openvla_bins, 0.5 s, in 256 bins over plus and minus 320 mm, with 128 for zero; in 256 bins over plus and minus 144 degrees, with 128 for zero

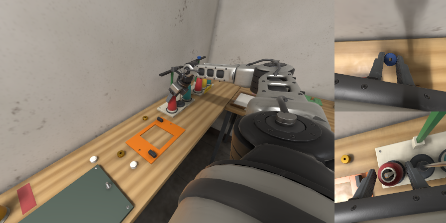R 27 -78 721, -39 51 77, 63 -45 63, 60. L -695 388 170, -27 49 83, 81 -34 47, 25. Base. Head -52 36. Camera 1241, 0 -81 -59

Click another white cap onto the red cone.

134 108 104 128 127 127 98 128 128 128 128 128 128 1 128 128 128 128 128
